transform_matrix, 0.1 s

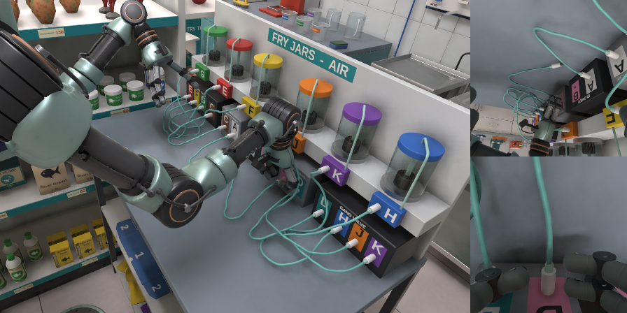R 627 -293 903, 21 3 -98, 13 99 6, 27, tips 0 -24 130, 12 20 131, -12 20 130. L 559 37 1069, 9 -66 -75, 99 14 0, 126, tips 0 75 146, 12 -74 146, -12 -74 147. Base. Camera -28 -668 1516, 63 51 -59, 67 -74 7
right matrix: -0.969 0.128 0.213 0.627 0.138 0.990 0.034 -0.293 -0.206 0.062 -0.976 0.903; gripper: 0.027; thumb: 0.000 -0.024 0.130; index: 0.012 0.020 0.131; middle: -0.012 0.020 0.130
left matrix: -0.104 0.990 0.090 0.559 0.741 0.138 -0.657 0.037 -0.664 -0.002 -0.748 1.069; gripper: 0.126; thumb: 0.000 0.075 0.146; index: 0.012 -0.074 0.146; middle: -0.012 -0.074 0.147
base: 0.000 0.000 0.000

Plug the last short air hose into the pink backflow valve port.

right matrix: -0.984 0.052 0.168 0.595 0.059 0.998 0.037 -0.275 -0.166 0.046 -0.985 0.910; gripper: 0.026; thumb: 0.000 -0.022 0.130
left matrix: -0.104 0.990 0.090 0.558 0.740 0.138 -0.658 0.038 -0.664 -0.002 -0.748 1.069; thumb: 0.000 0.076 0.146; index: 0.012 -0.074 0.147
